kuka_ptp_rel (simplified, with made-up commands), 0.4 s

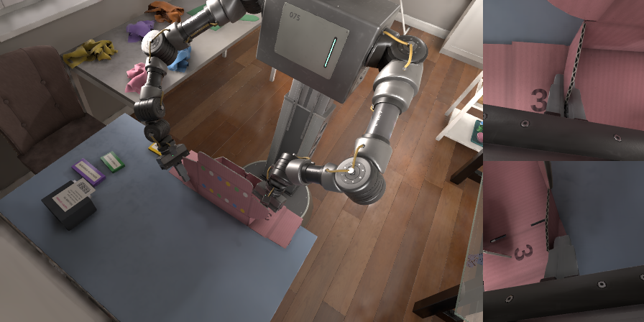R joints 49 39 -82 76 -39 13 -147, 515 -174 38, 8 70 -71, 99 -11 0, 0. L joints 70 16 -125 102 -44 -51 -19, 451 126 18, 42 -5 -91, -11 -99 0, 2. Torso joints 852. Base. Camera 961 304 1016, -53 -30 -79, -60 79 10

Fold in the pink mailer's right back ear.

R: PTP_REL {A1 -5.81, A2 3.31, A3 2.25, A4 12.60, A5 5.28, A6 -11.45, A7 6.19}
R: GRIP(0.1)
L: PTP_REL {A1 -0.01, A2 -0.08, A3 0.05, A4 0.07, A5 -0.24, A6 -0.10, A7 0.22}
L: GRIP(0.7)
